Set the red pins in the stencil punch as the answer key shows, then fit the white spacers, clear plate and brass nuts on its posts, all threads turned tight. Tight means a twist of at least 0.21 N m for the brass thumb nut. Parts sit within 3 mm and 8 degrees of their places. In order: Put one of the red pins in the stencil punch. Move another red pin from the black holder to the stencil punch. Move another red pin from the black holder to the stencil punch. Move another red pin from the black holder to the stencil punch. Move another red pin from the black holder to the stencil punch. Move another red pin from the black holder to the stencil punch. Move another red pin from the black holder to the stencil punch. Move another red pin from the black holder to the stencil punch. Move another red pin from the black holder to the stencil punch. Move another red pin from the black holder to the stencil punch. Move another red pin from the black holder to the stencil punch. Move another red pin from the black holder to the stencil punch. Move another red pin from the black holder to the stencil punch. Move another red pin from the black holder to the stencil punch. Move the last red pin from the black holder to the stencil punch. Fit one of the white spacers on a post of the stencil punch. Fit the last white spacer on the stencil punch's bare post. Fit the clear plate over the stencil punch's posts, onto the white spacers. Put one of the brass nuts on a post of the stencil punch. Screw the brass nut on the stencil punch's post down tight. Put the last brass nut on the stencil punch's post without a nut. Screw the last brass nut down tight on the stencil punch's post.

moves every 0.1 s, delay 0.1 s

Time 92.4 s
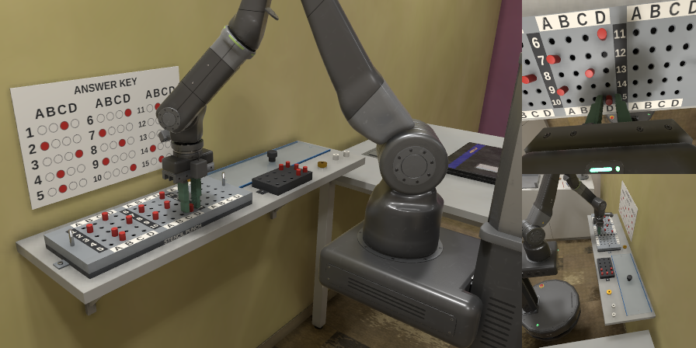C521 R459616491500600500565500576021e507483467

R508475510
R515474520
R524479532
R530487541
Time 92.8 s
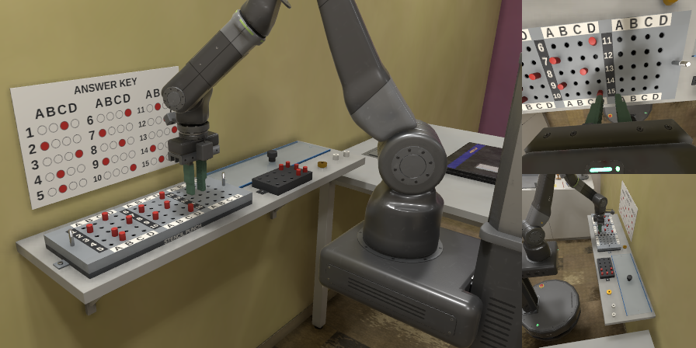C521 R463607497500600500565500576021e515478468

R532494545
R533498546
R533499546
R533499546
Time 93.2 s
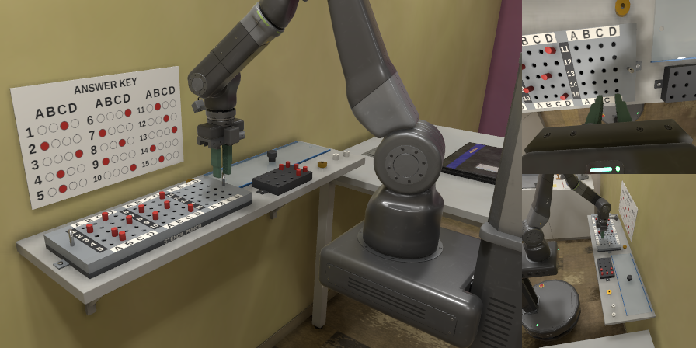C521 R477604516500600499565501576021e522475476

R533500546
R532500546
R532500546
R532500546
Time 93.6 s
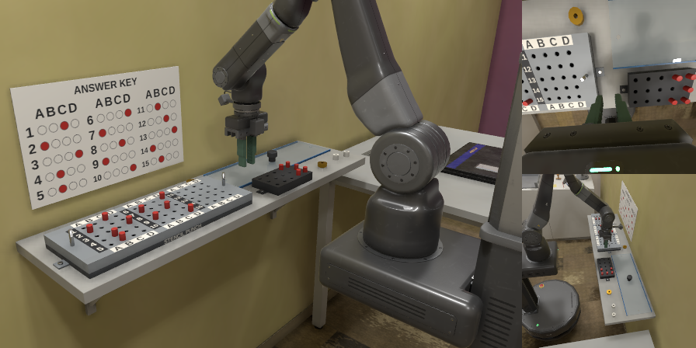C521 R491604535500600499565501576021e527476486

R533502546
R532505546
R531510543
R528513539
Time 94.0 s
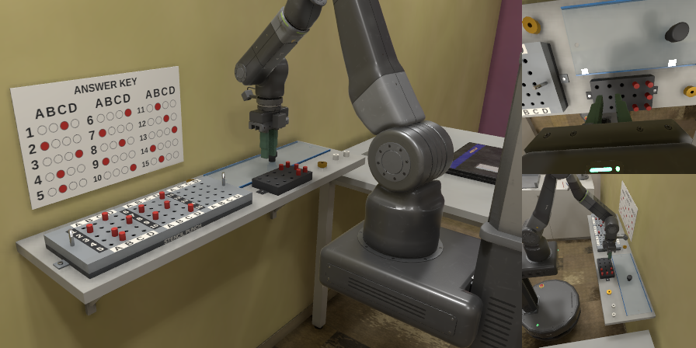C521 R505606555500600499565501576021e532478497

R521514528
R513513516
R505507506
R501502501
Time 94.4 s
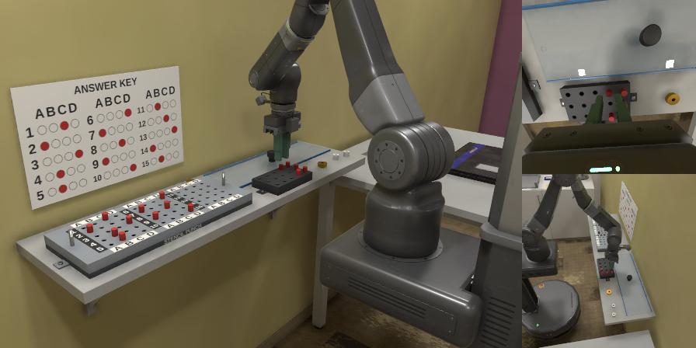C521 R513612565500600499565500576021e533483508

hold
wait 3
R500499498
R499499498
R499499498
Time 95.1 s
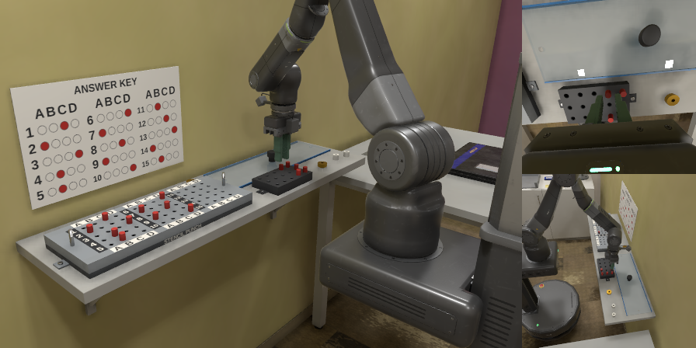C521 R513612565500600500565500576021e533483508

hold
hold
R501507499
R501514499
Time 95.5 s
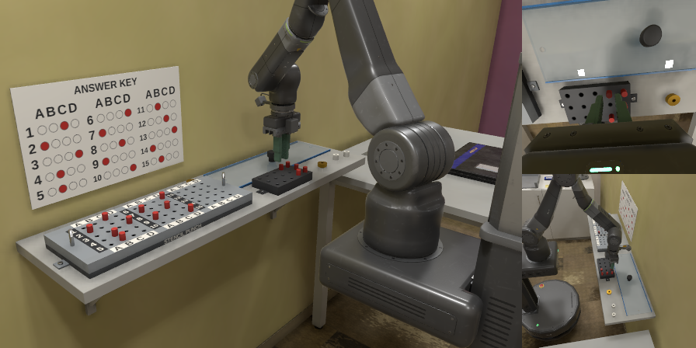C521 R512612565500600500565500576021e533483508

R500515499
R500510499
R501505499
R501502499
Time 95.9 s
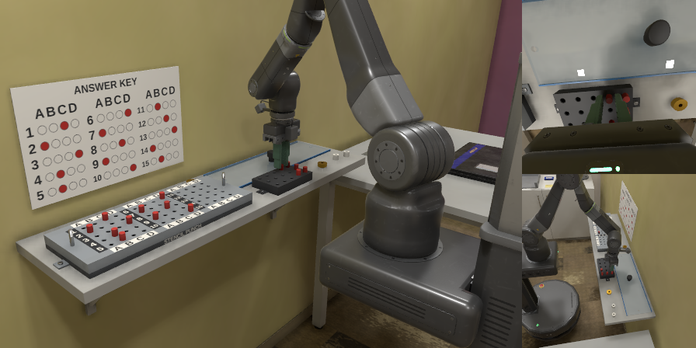C521 R512618565500600500565500576021e530486511

hold
R500499499500500500486
hold
hold
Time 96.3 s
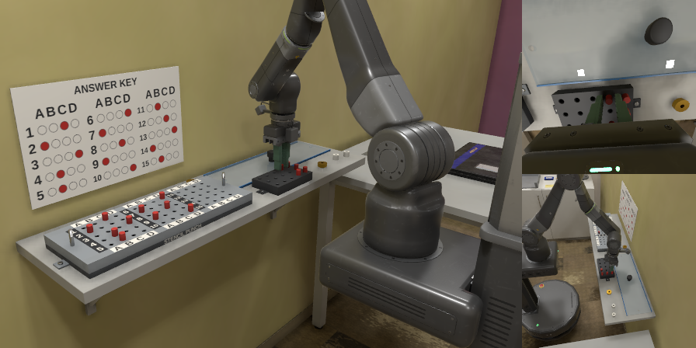C521 R513619565500600500565500576021e530486512

hold
hold
hold
R500498499501500500495
R500491499
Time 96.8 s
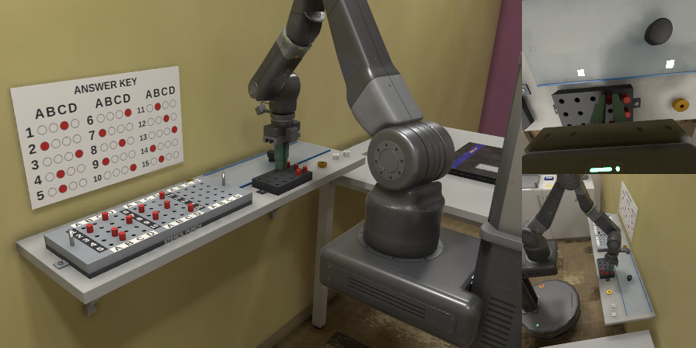C521 R513618565500600500565500576011e530486512

R500482499
R499472498
R495467495
R482473485
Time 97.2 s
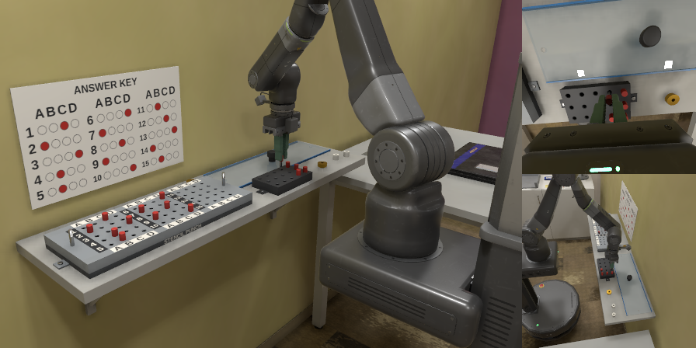C521 R512610565500600501565499576011e533483507

R468484475
R459493468
R456497466
R455499465
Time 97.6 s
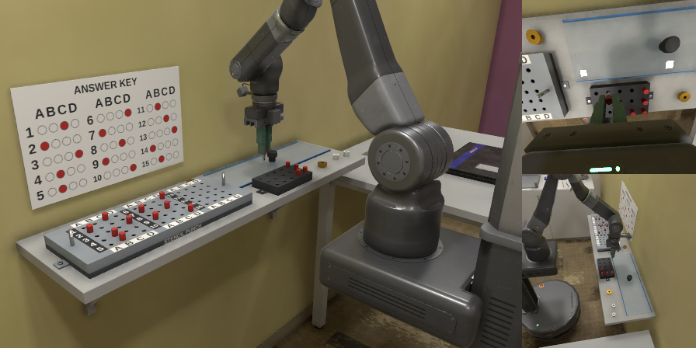C521 R498604555501600501565499576011e530479499

R454499466499500501500
R454499466
R455500466
R455501465
